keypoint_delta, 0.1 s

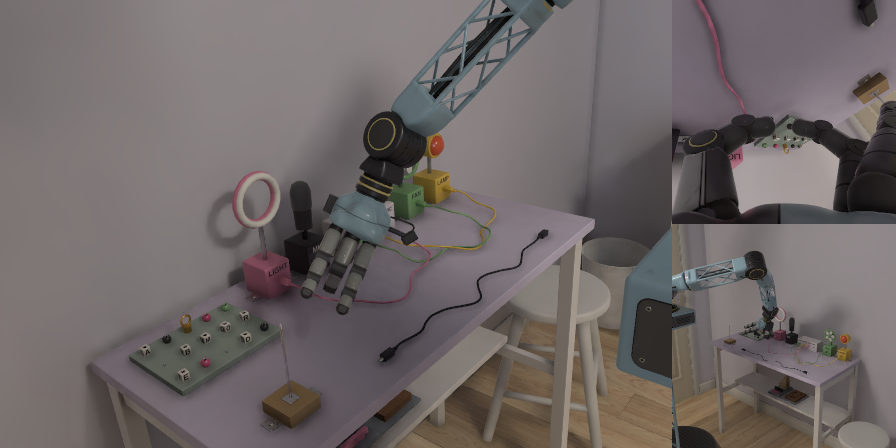R -59 557 984, -47 85 -24, -6 -31 -95, 20, tips 0 -23 157, 30 123 159, 0 20 159, -30 123 158. Camera 625, -3 40 91, 100 9 0

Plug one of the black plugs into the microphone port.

R519499473506502493526505484t500499501i500502499m500502502r500502498
